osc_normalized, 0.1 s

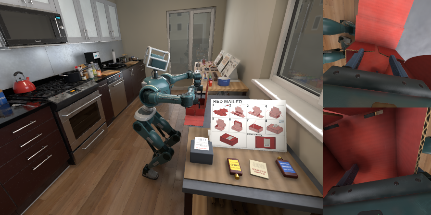R 356 44 12, 5 11 -99, -100 -7 -6, 110. L 375 184 87, 3 0 -100, 100 7 3, 71. Base. Camera 526 -1271 648, -31 85 -42, 95 32 -6

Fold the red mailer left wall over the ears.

[-0.020, 0.001, 0.043, 0.000, 0.000, 0.000, -1.00, 0.000, 0.000, 0.000, 0.000, 0.000, 0.000, -0.31, 0.000, 0.000, 0.000]
